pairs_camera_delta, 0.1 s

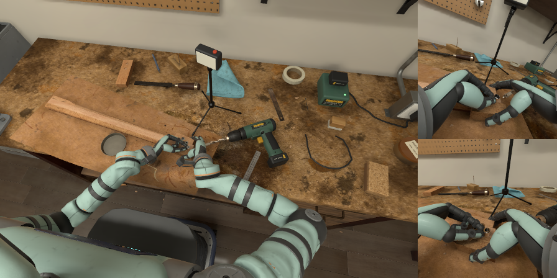R -79 34 801, -61 6 79, 42 -82 39, 67, tips 12 -1 105, 18 79 106, 3 79 106. L -91 28 778, 91 23 36, -5 89 -45, 0, tips 13 -33 104, 14 -45 105, 5 -37 60. Base. Camera 750, -4 -45 -89

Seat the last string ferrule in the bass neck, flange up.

R: position x=+0 y=+0 z=-1 rotation rx=+0.1 ry=+0.1 rz=-0.1 grip=-15 thumb thumb_x=+2 thumb_y=+26 thumb_z=-1 index index_x=-1 index_y=-19 index_z=+0 middle middle_x=+1 middle_y=-9 middle_z=-1 | L: position x=+0 y=+0 z=+0 rotation rx=+0.0 ry=+0.1 rz=+0.0 thumb thumb_x=+1 thumb_y=+0 thumb_z=+0 index index_x=+0 index_y=+0 index_z=+0 middle middle_x=+0 middle_y=+0 middle_z=+0 | base forward=+0 left=+0 turn_left=+0.0
